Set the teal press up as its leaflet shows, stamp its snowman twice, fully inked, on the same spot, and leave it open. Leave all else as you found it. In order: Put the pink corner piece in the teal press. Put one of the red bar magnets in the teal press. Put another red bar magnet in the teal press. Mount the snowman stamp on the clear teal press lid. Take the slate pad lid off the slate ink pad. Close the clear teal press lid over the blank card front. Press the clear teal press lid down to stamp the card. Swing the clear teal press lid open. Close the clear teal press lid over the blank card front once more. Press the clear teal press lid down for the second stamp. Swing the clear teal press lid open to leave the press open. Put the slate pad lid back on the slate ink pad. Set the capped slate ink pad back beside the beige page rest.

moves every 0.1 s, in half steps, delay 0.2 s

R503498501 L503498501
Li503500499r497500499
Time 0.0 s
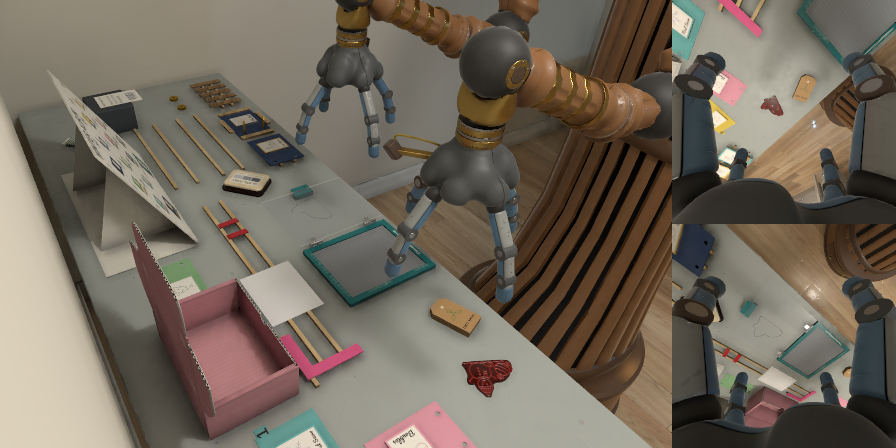C537 R513636513500600500547500412195t500390679i609500679m500609679r391500679e601600557 L551629409500600500453500588195t500610679i610500679m500390679r390500679e637593457

Li513500495r487500495
Li523500489r477500489
Li529500483r471500483
Li523500484r477500484
Lr488500490
Li505500495r495500495
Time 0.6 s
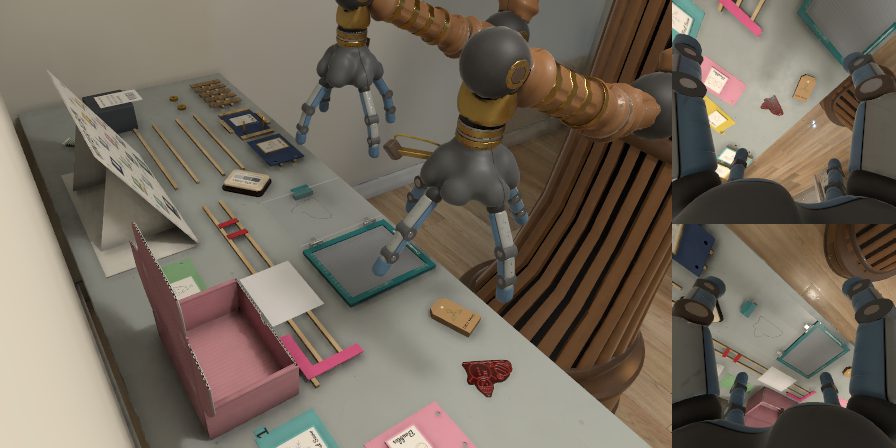C537 R513636513500600500547500412195t500390679i609500679m500609679r391500679e601600557 L551629409500600500453500588195t500610679i632500669m500390679r368500668e637593457

Li505500496r495500496
Lr495500496
Ri503500499r497500499
Ri513500494r487500494 Lr497500497
Ri523500489r477500489
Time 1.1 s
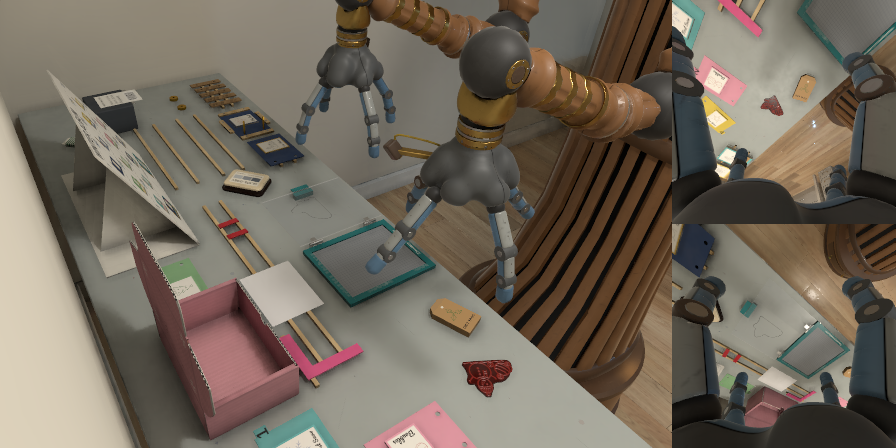C537 R513636513500600500547500412195t500390679i609500679m500609679r391500679e601600557 L551629409500600500453500588195t500610679i643500660m500390679r357500660e637593457

Ri526500486r474500486
Ri521500486r479500486
Ri514500489r486500489
Ri505500495r495500495
Ri505500496r495500496
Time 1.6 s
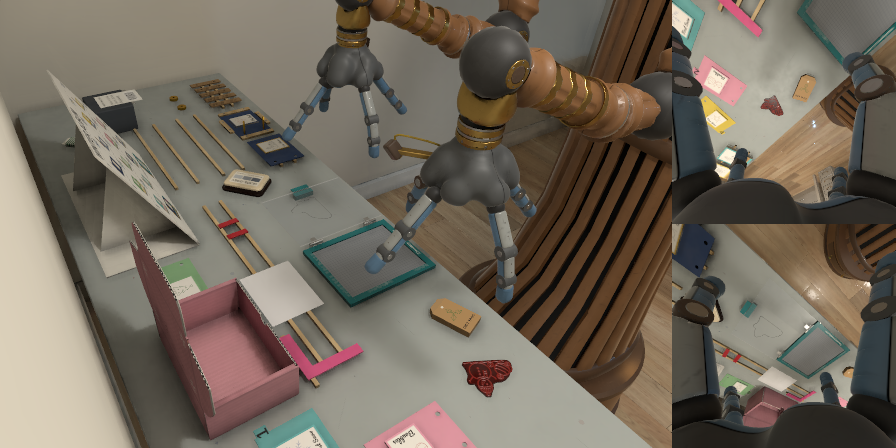C537 R513636513500600500547500412195t500390679i639500663m500609679r361500663e601600557 L551629409500600500453500588195t500610679i645500659m500390679r354500658e637593457

Ri505500496r495500496
L501498502
Ri504500496r496500496 L499496503501502502500
L494492502499506503500
L488488502499510504500
L482484503498512507500e494492487
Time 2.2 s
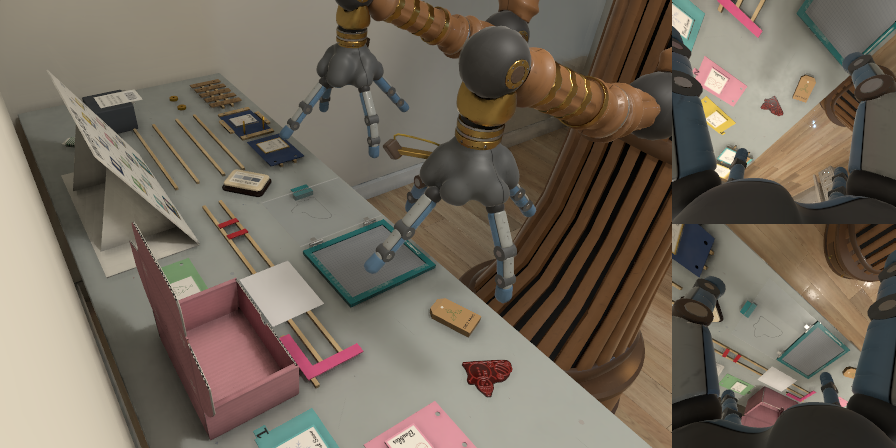C537 R513636513500600500547500412195t500390679i644500659m500609679r356500659e601600557 L550629409500600500454500589195t500610679i645500659m500390679r354500657e637593457

L478480505498516507500e495492483
L475476506498520507500e492492482
L469472508497524509500e490490482
L467470508497526511500e491490480
L464468513495530512500e493488477
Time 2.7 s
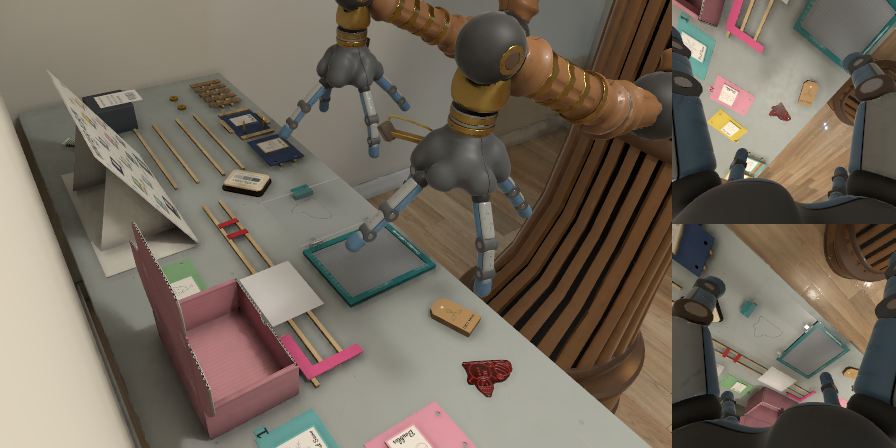C537 R513636513500600500547500412195t500390679i646500657m500609679r354500657e601600557 L545625410495600499464499593195t500610679i645500659m500390679r354500657e636592454

L464466513495534512500e494488475
L463462516493536513500e493486471
L462464518493538513500e495486470
L465466522493542513500e496484468
L465466523493544513500e497484465
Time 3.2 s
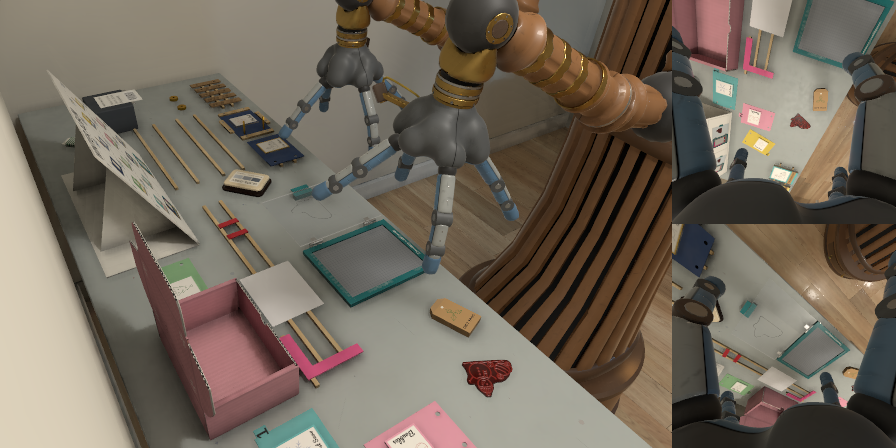C537 R513636513500600500547500412195t500390679i646500657m500609679r354500657e601600557 L533616413484599497496502600195t500610679i645500659m500390679r354500657e635589448

L469468527492546513500e499484463
L470470532491550511500e499482463
L472472536490552509500e498480461
L475476539488554508500e498478459
L477482541485556507500e498478459
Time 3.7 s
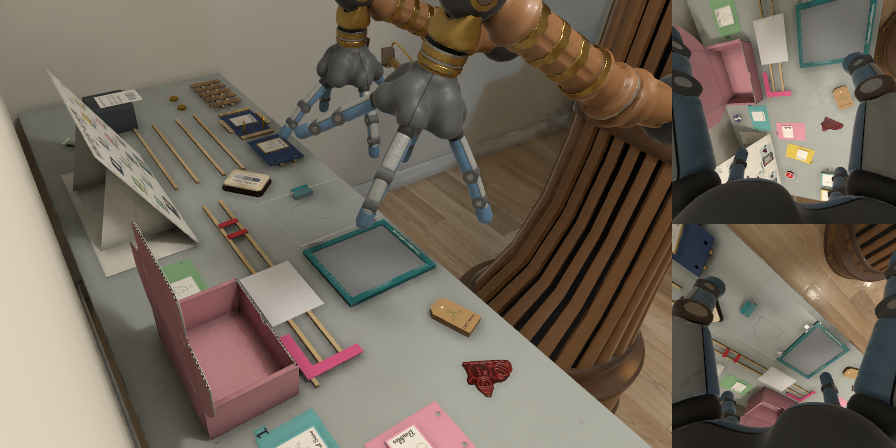C537 R513636513500600500547500412195t500390679i646500657m500609679r354500657e601600557 L523607420472596499539512591195t500610679i645500659m500390679r354500657e635585439

L480488542485558505500e498474459
L484492543485560505500e498472459
L490498543482562503500e498470459
L497508543481562500500e495470458
L502516539482562497500e495468458
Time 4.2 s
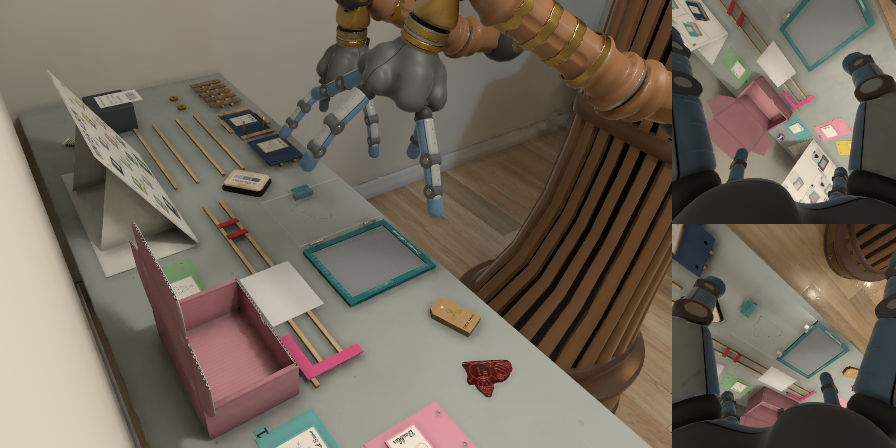C537 R513636513500600500547500412195t500390679i646500657m500609679r354500657e601600557 L516603431467595501579527555195t500610679i645500659m500390679r354500657e635579428

L508522533484560497500e498468459
L515528527484558495500e502466460
L524536522486556494500e503468461
L530540516487554492500e505468463
L535544510489552491500e505470463
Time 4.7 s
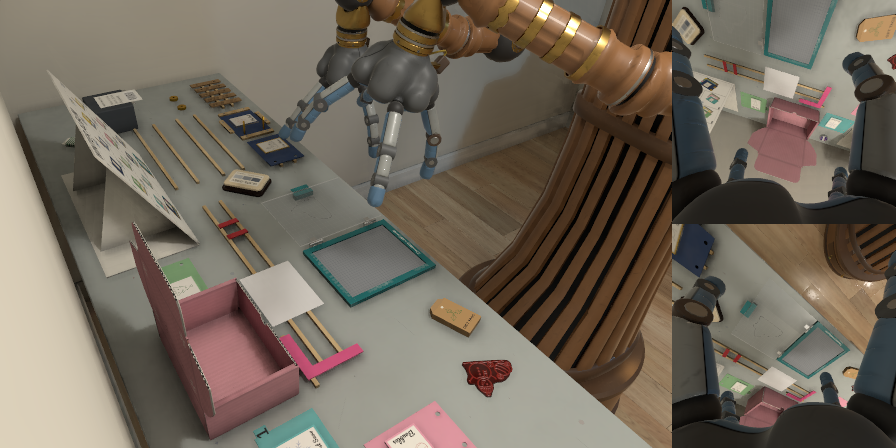C537 R513636513500600500547500412195t500390679i646500657m500609679r354500657e601600557 L517609441471596502596529496195t500610679i645500659m500390679r354500657e635571417

L539546504488548489500e506470465
L544548501490544488500e507472468
L547546496492542488500e507472470
L548546491494538487500e508474472
L547546489494534487500e507476477
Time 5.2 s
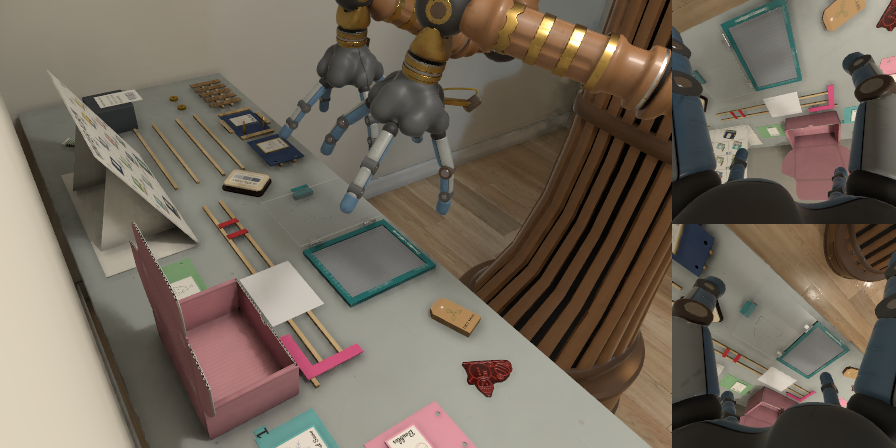C537 R513636513500600500547500412195t500390679i646500657m500609679r354500657e601600557 L527622443480598502584518448195t500610679i645500659m500390679r354500657e639564406

L548542487496530487500e508478479
L546538487496528489500e506480479
L544534486497524490500e507482481
L540530487499520490500e504484486
L536524489499516490500e503486491
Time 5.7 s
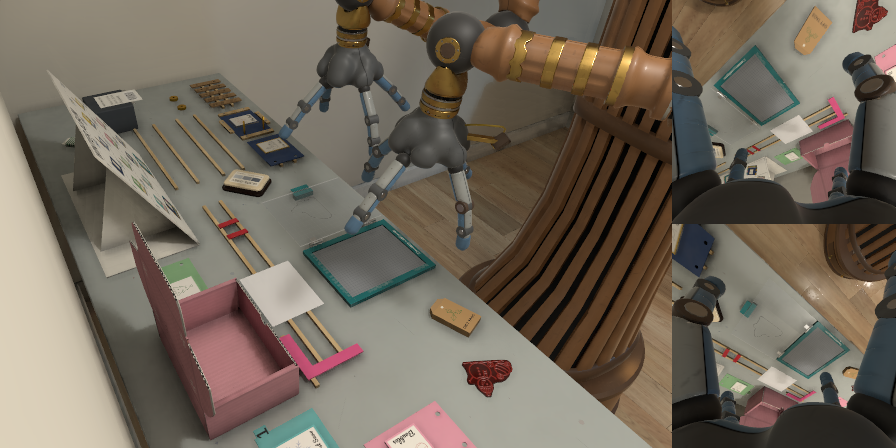C537 R513636513500600500547500412195t500390679i646500657m500609679r354500657e601600557 L540635439492600501564506423195t500610679i645500659m500390679r354500657e643558399

L531520490500514492500e501488491
L525514492498510494500e500490494
L518510497499506496500e499494496
L510506499499504498500
hold
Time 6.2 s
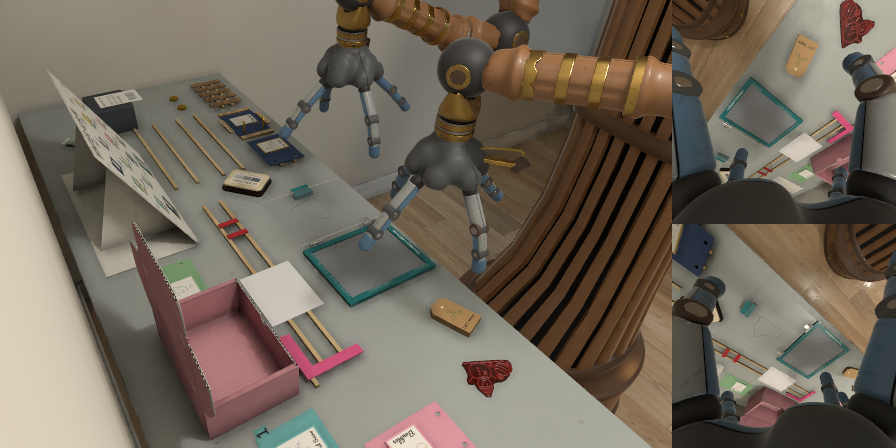C537 R513636513500600500547500412195t500390679i646500657m500609679r354500657e601600557 L550642436499600500551500414195t500610679i645500659m500390679r354500657e645554395

hold
hold
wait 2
L503496503
hold
hold
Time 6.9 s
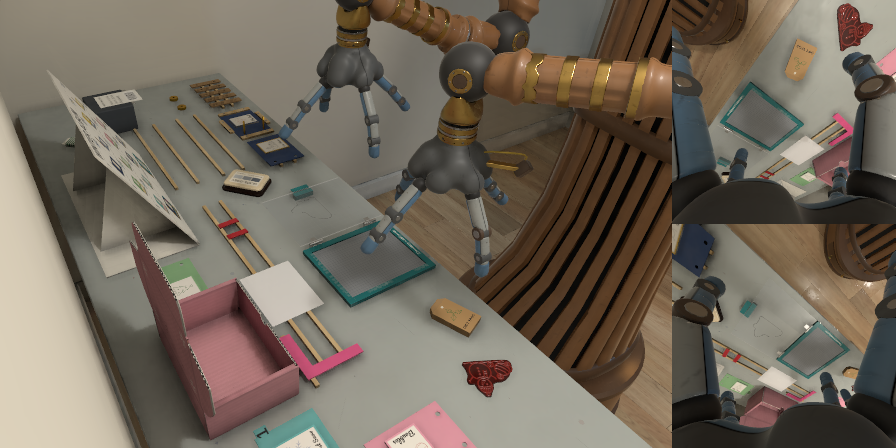C537 R513636513500600500547500412195t500390679i646500657m500609679r354500657e601600557 L551643436500600500550500413195t500610679i645500659m500390679r354500657e645554395

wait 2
R500498500
R498496494498502501500
R498492488496504501500
R498488482494504502500e487494498
R497484476494504502500e483494499
R495482472492506500500e480492496 L501498504
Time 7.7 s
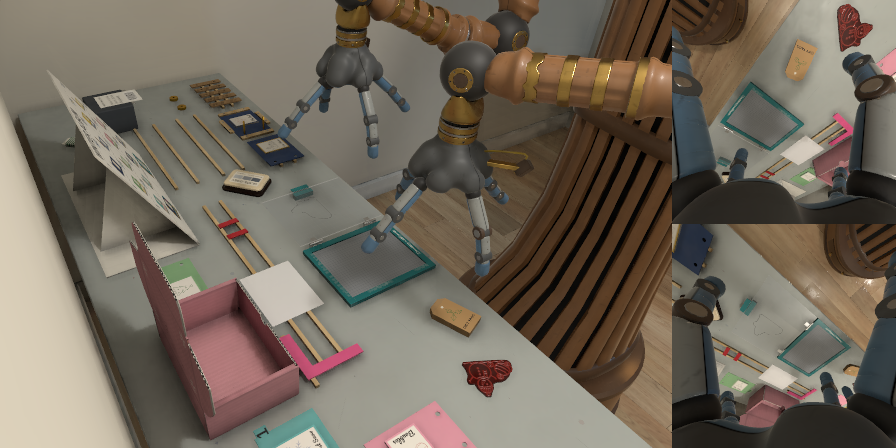C537 R512635511500600499545499411195t500390679i646500657m500609679r354500657e601600556 L551643436500600500550500413195t500610679i645500659m500390679r354500657e645554395

R494480468490506501500e479492494
R493478464490508501500e478490496
R494476460490510501500e476490497
R495472458488510502500e474488498
R496468453487510500500e472488498
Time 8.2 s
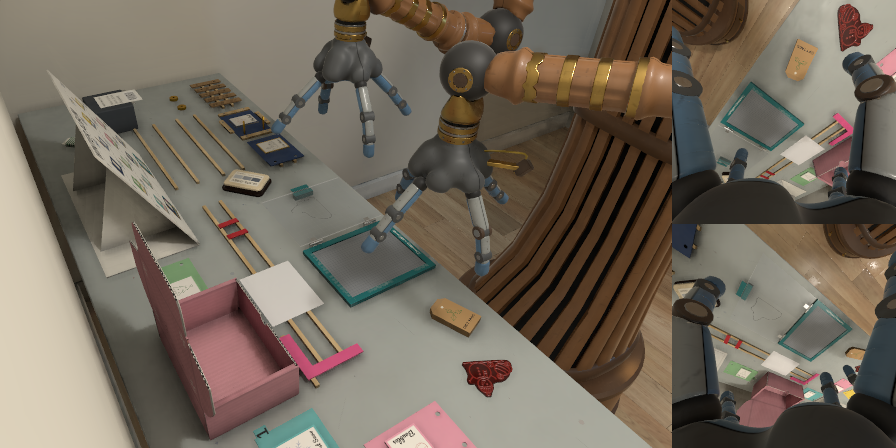C537 R511630502498600492540493409195t500390679i646500657m500609679r354500657e597598556 L551643436500600500550500413195t500610679i645500659m500390679r354500657e645554395

R498466453487512498500e468486499
R498468453487512498500e467488502
R498466454486512496500e466486504
R503466455486514494500e464486507
R505468456486516494500e463484510
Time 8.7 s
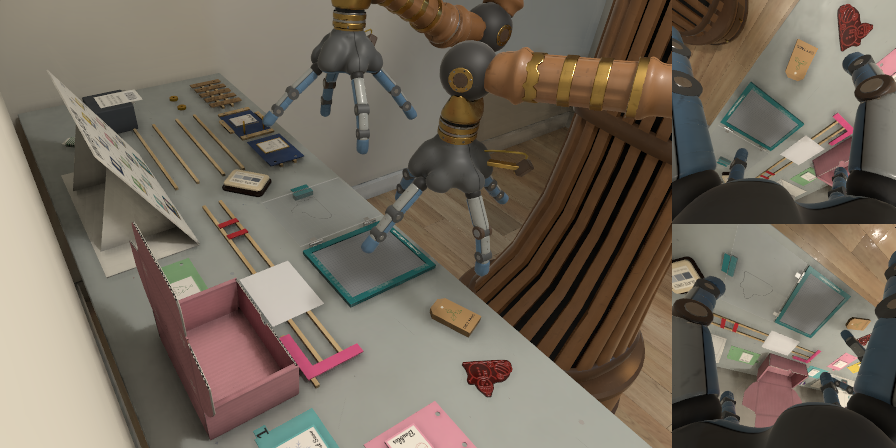C537 R509622488497598482530483406195t500390679i646500657m500609679r354500657e590595556 L551643436500600500550500413195t500610679i645500659m500390679r354500657e645554395

R506470460487516492500e462484512
R510472465488514489500e459482515
R513476469490514488500e457482518
R514482472492516488500e459482521
R519486479495518485500e459480523
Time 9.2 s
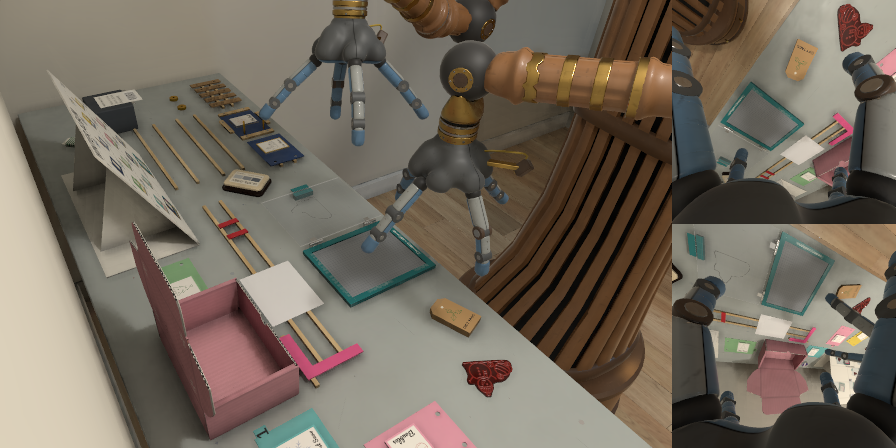C537 R510614476500596471514472405195t500390679i646500657m500609679r354500657e580592559 L551643436500600500550500413195t500610679i645500659m500390679r354500657e645554395

R521490487497518482500e460480525
R523496493498518480500e459480530
R522502497500520481500e460478533
R511500501504520486500e456472533
R495496504506520492500e448466529
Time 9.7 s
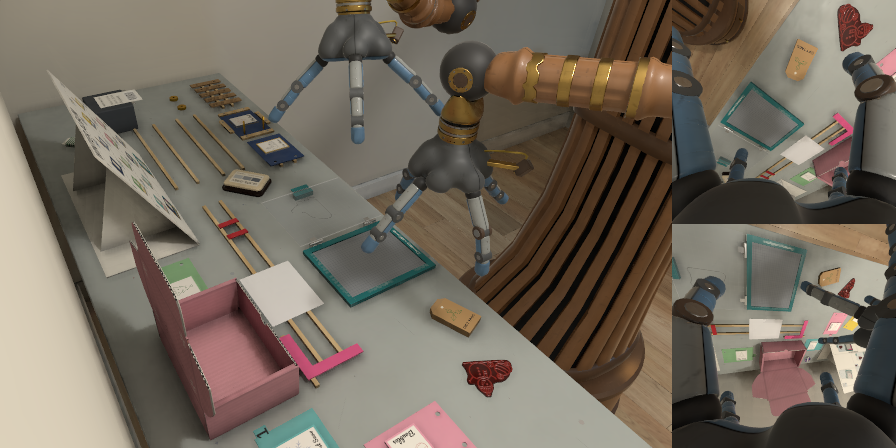C537 R516611470509594468493468405195t500390679i646500657m500609679r354500657e570587566 L551643436500600500550500413195t500610679i645500659m500390679r354500657e645554395

R482496508508522498500e444460530
R475502514508522500500e445458532
R475512520508522500500e450460535
R476520524508524500500e457462537
R478524530508524500500e461462537
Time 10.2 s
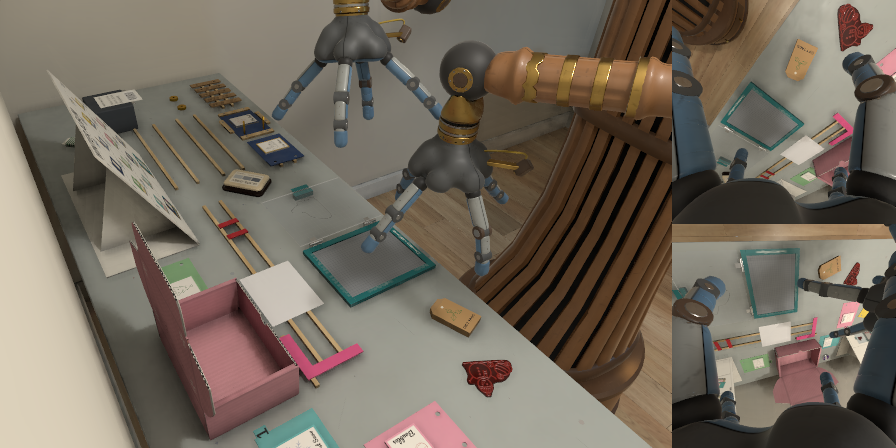C537 R514612470508596472473475407195t500390679i646500657m500609679r354500657e558579576 L551643436500600500550500413195t500610679i645500659m500390679r354500657e645554395

R478530538508524500500e464462539
R478534545510524499500e466464540
R478536551510524499500e470464539
R479538555510524497500e474466538
R480538557510524497500e476466537
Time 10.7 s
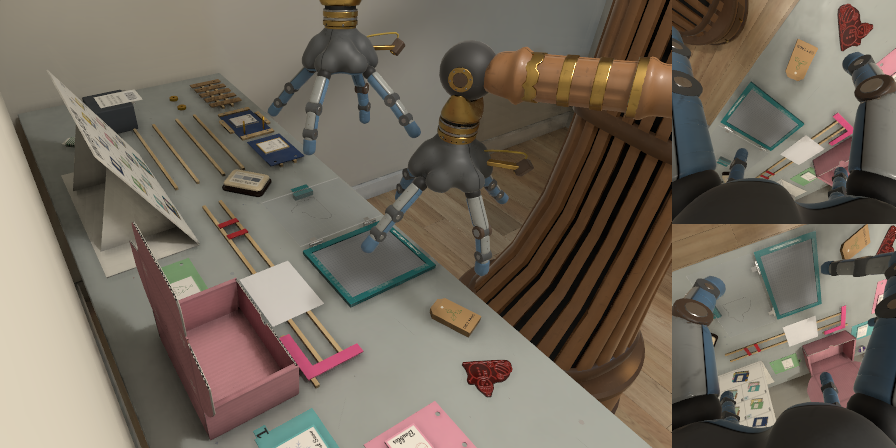C537 R507620480502598480450484415195t500390679i646500657m500609679r354500657e548570587 L551643436500600500550500413195t500610679i645500659m500390679r354500657e645554395

R481538560510522499500e480468536
R484536562510522499500e481470533
R486536561510520499500e484472530
R488534561508520498500e488476527
R489530558508518498500e489476526
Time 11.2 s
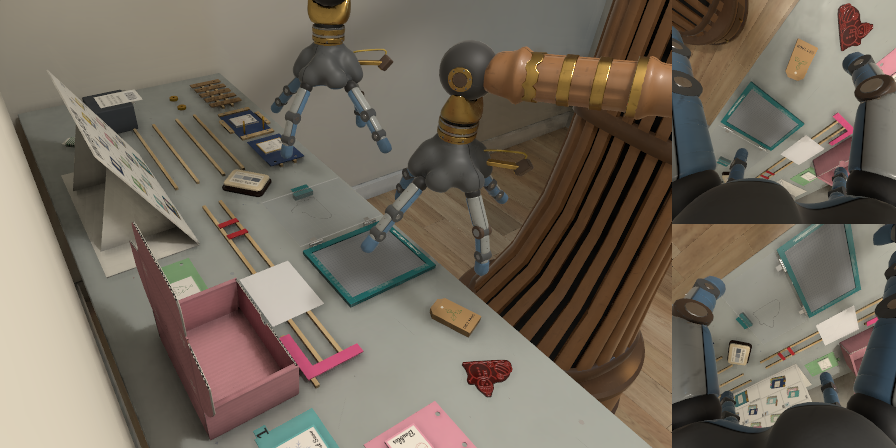C537 R501630494500599489433492426195t500390679i646500657m500609679r354500657e543561599 L551643436500600500550500413195t500610679i645500659m500390679r354500657e645554395

R492526553508516500500e490480520
R492522549506514500500e491482518
R495520544506512498500e494484514
R497516537506510498500e494486508
R498512528504508501500e495490504
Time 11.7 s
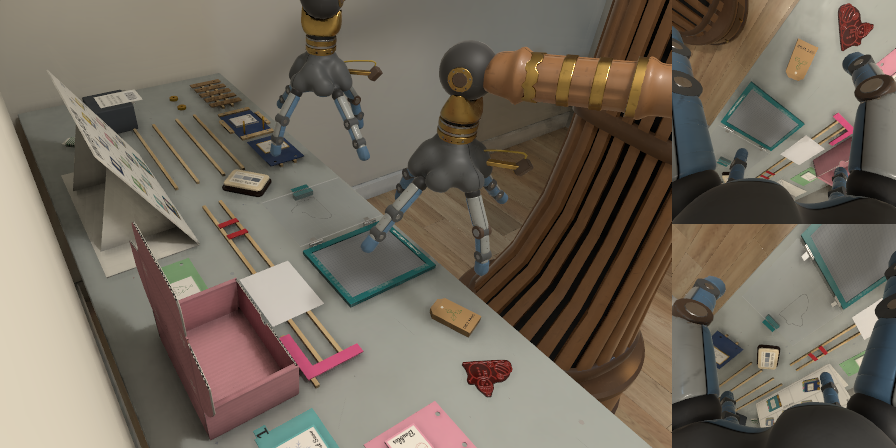C537 R498640511500600497420498440195t500390679i646500657m500609679r354500657e540556608 L551643436500600500550500413195t500610679i645500659m500390679r354500657e645554395

R500508519503506501500e496494501
R499502511
R502498506
hold
hold
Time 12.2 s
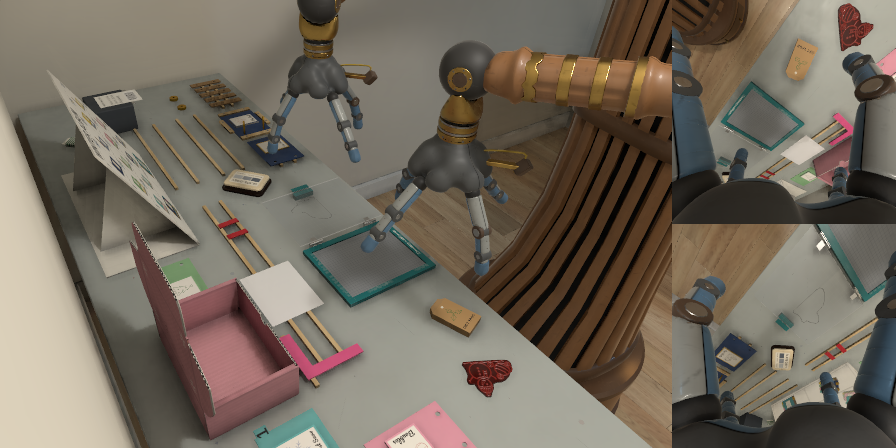C537 R496644518500600500416499446195t500390679i646500657m500609679r354500657e540554612 L551643436500600500550500413195t500610679i645500659m500390679r354500657e645554395

hold
hold
hold
R504498501
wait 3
B501500500
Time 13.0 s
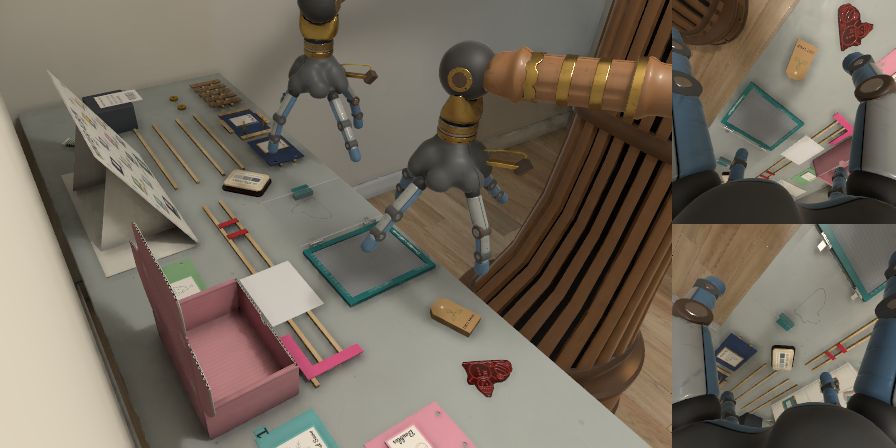C537 R497643518500600500416500445195t500390679i646500657m500609679r354500657e540554612 L551643436500600500550500413195t500610679i645500659m500390679r354500657e645554395

B506499501
B512499502
B519498503
B525497503
R499500498 B531496504
B535496505
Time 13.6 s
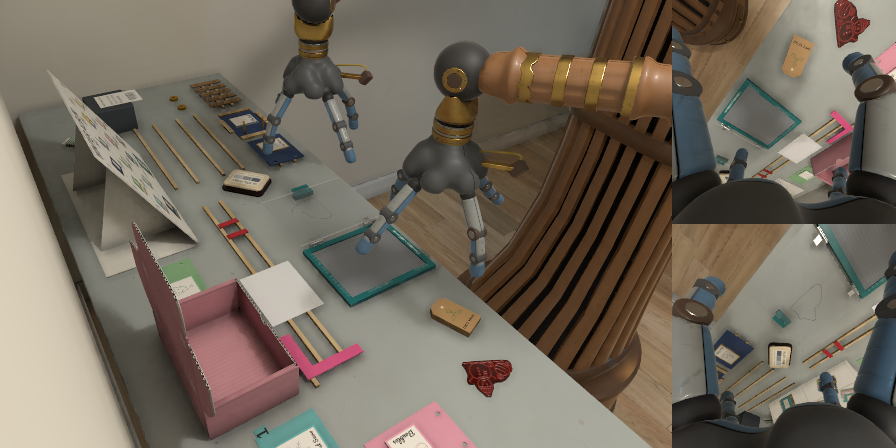C537 R493643516499600500417499445195t500390679i646500657m500609679r354500657e535554609 L547642434500600500550500414195t500610679i645500659m500390679r354500657e641554393

B538496505
B539496505
B540496506
B541496506
B540496505
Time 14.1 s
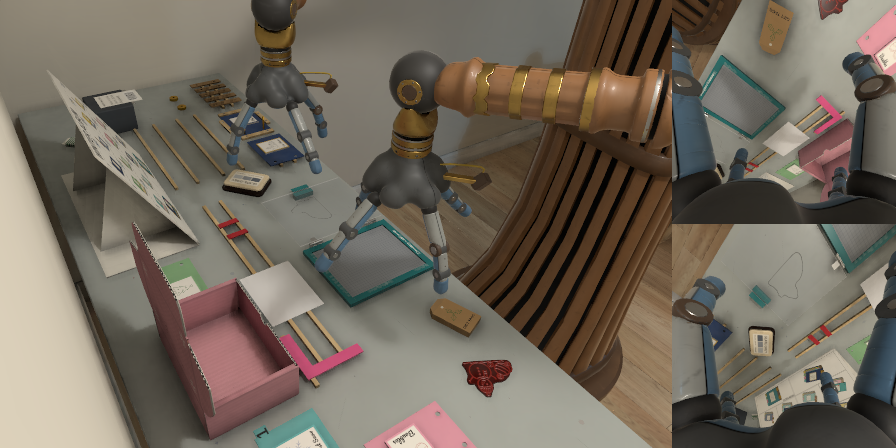C537 R474644505500600500417500444195t500390679i646500657m500609679r354500657e516554600 L530643424500600500552500414195t500610679i645500659m500390679r354500657e626554385

B537496505
B533496505
R505496503500500500500 B529497504
B524498503
B517498502
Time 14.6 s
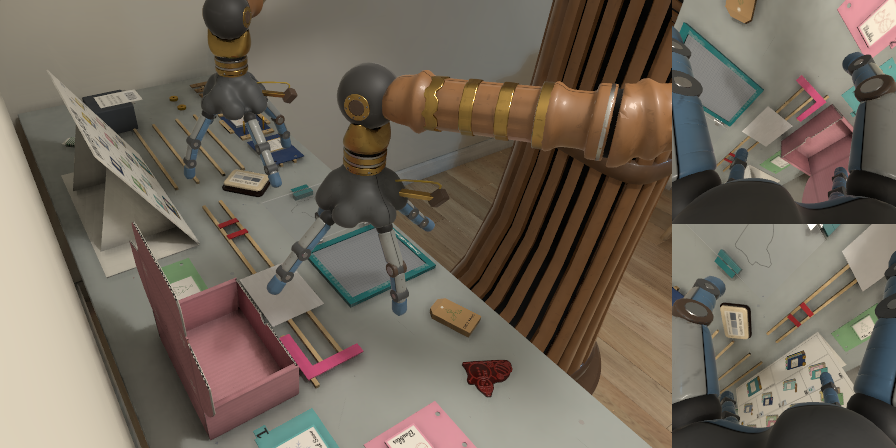C537 R456644492500600500419500442195t500390679i646500657m500609679r354500657e495554588 L513643413500600500554500416195t500610679i645500659m500390679r354500657e610554376

B511498502
hold
hold
hold
hold
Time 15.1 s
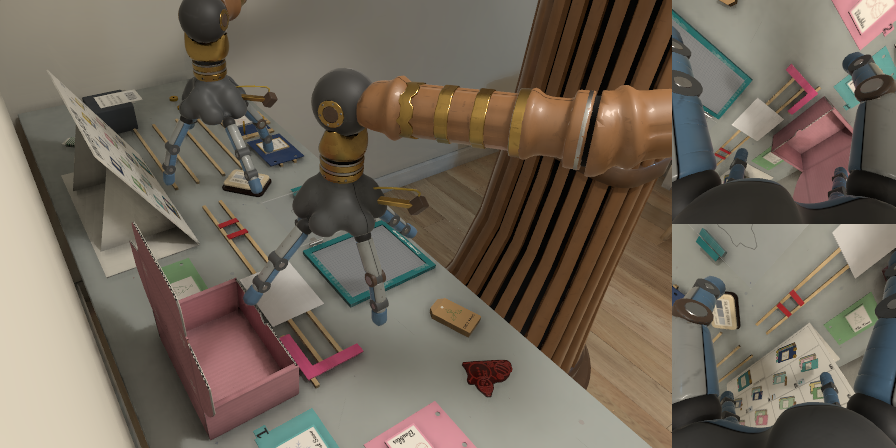C537 R448644488500600500419500441195t500390679i646500657m500609679r354500657e487554584 L507643408500600500554500416195t500610679i645500659m500390679r354500657e604554372

hold
R499500498
hold
hold
hold
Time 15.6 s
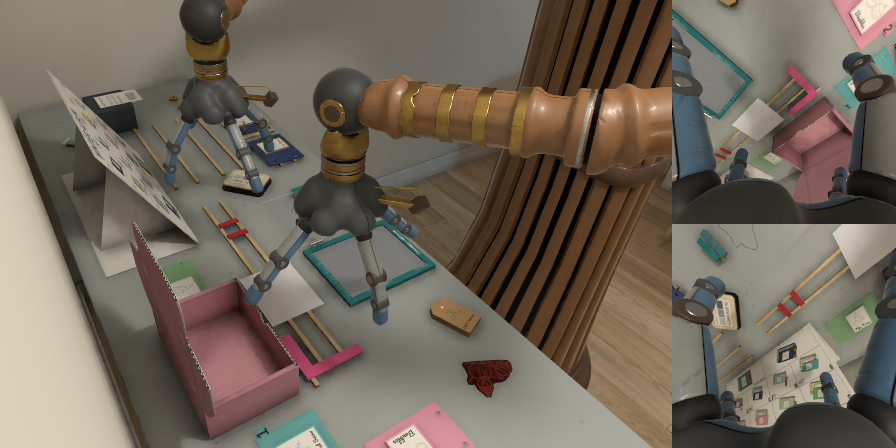C537 R449643488500600500419500441195t500390679i646500657m500609679r354500657e487554584 L507643409500600500554500416195t500610679i645500659m500390679r354500657e604554372

R491498519t500503500m500497500 L489506491t500497500i501500499m500503500
R478500538t500509500m500492500 L473516481t500491500m500508500
R471500549t500512500m500488500 L466520477t500488500m500512500
R468500552t500510500m500489500 L466522477t500490500m500511500
R468500552t500507500m500489500e500490521 L467520477t500493500i502500498m500511500
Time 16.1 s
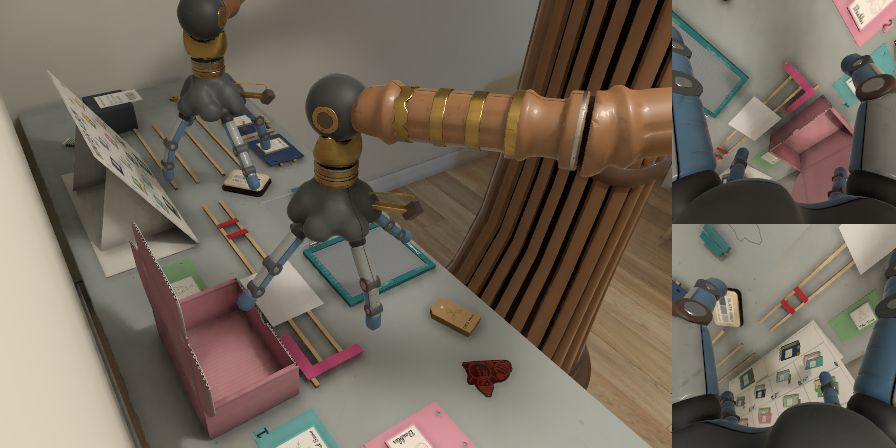C537 R446643492500600500419500441191t500394679i646500657m500605679r354500657e488554586 L504645406500600500554500416192t500606679i644500659m500394679r354500657e601554374

R470500551t500505500m500489500e498488520 L469520476t500495500m500511500
R470500551t500505500m500489500e500490519 L472518477t500495500m500511500
R472500551t500506500m500489500 L475516481t500494500m500511500
R470498551t500507500m500489500 L486508490t500493500m500511500
R469498549t500508500m500489500 Lt500492500m500511500
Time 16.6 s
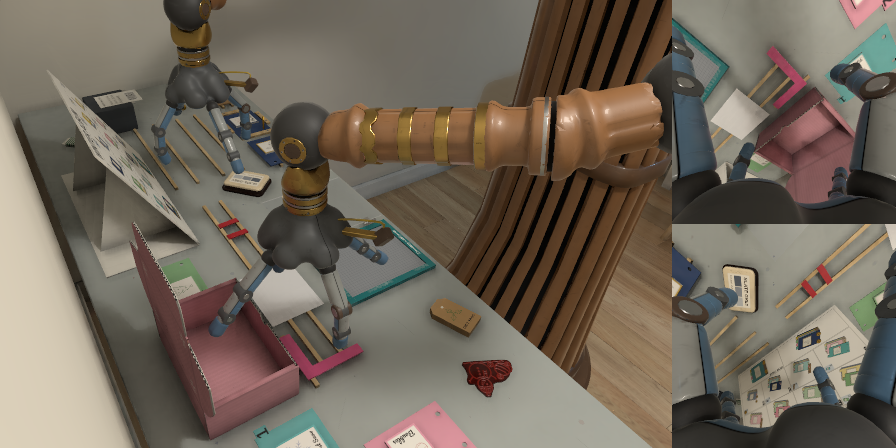C537 R437644506500600500419500441160t500408679i646500657m500587679r354500657e489551595 L494651400501600500554500416160t500592679i643500660m500413679r354500657e593554378

R474498544t500508500m500489500 Lt500492500m500511500
R482500535t500508500m500489500 L504498499t500492500m500512500
R491498519t500508500m500488500 Lt500492500m500512500
Rt500508500m500488500 Lt500492500m500511500
R502498499t500508500m500488500 Lt500492500m500505500
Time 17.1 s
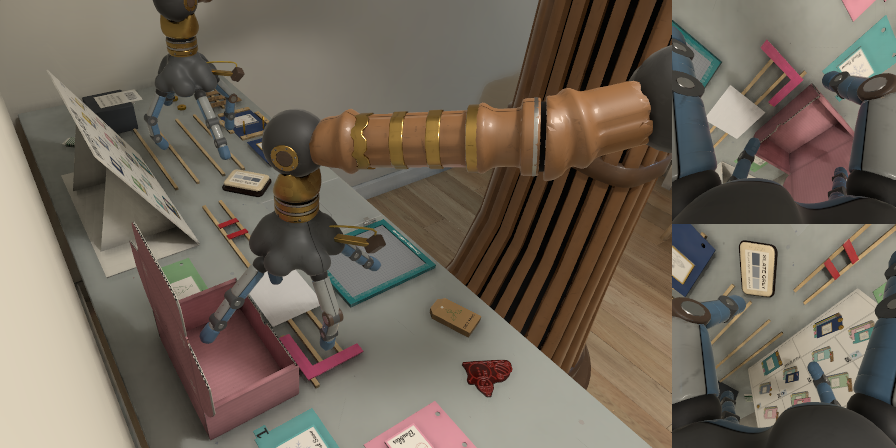C537 R429645518500600500419500441131t500420679i646500657m500571679r354500657e490551601 L492652399500600500554500416131t500580679i643500660m500429679r354500657e592554379

Rt500510500m500487500 Lt500491500m500504500
Rt500511500m500487500 Lt500489500
Rt500512500m500487500 Lt500498499m500504499
Rt500512500m500487500 Lt500492498i500500499m500515497r504500504
Rt500513500m500487500 L504498499t500496500i503500497m500501500r500499500
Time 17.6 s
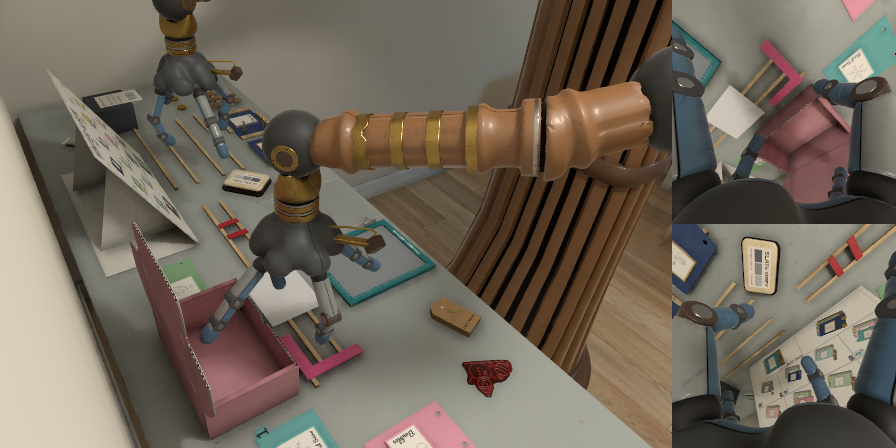C537 R428645519500600500419500441097t500435679i646500657m500552679r354500657e491551601 L492652398500600500554500416107t500566679i643500660m500440679r354500657e592554379

Rt500513499m500494499 Lt500494499i503500498m500505499r501500501
Rt500513499m500494499 Lt500499501i505500496m500493501r499500499
Rt500513500 L504498499i504500496r497500497
Rt500511500m500497500
Rt500502499i499500501m500494498r501500501 Lr497500497
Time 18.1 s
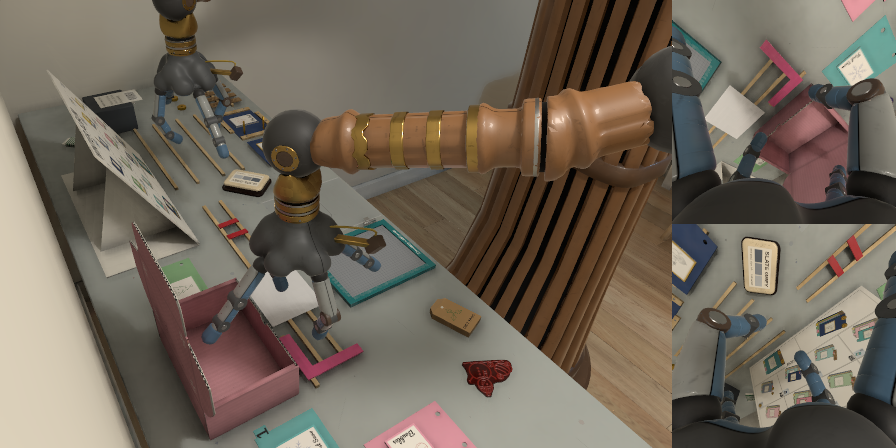C537 R428645519500600500419500441062t500455679i646500657m500537679r354500657e491551601 L492652398500600500554500416093t500559678i644500660m500446678r357500660e592554379

Rt500507496i494500505m500484494r506500505 Lr496500497
R504502499t500502499i500500501m500498499r500500501 L502504499
R504514499t500507499i497500503m500495498r503500503e493510490 L502516499r498500498e490514503
R502530499t500509497i493500506m500492496r507500506e491528490 L504532501e492530502
R502544499t500497502i502500498m500507503r498500498e494542489 L504544499e493544504
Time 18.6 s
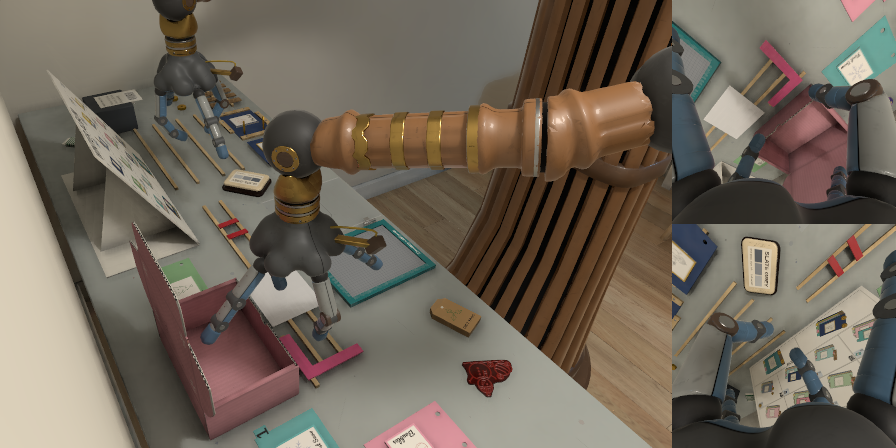C537 R428645519500600500419500441038t500467676i643500660m500525675r357500660e491551601 L492652398500600500554500416098t500559679i646500657m500441679r355500658e592554379

R502550499t500495503e498548488 L502550499e492546509
R504544501e499544490 L502544499e492542507
R504536501e497540490 L504538501e493540504
R503530501e495538491 L504532499e494538502
R502520499e494532494 L504522499e494532500
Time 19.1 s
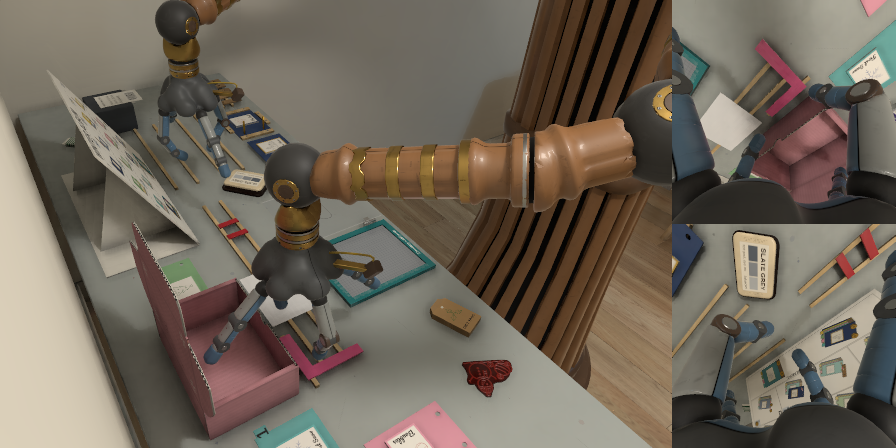C537 R428657519500600500419500441046t500466679i645500658m500532678r355500658e490561600 L492665398500600500554500416098t500559679i646500657m500441679r354500657e591565379

L502506499
hold
hold
hold
hold
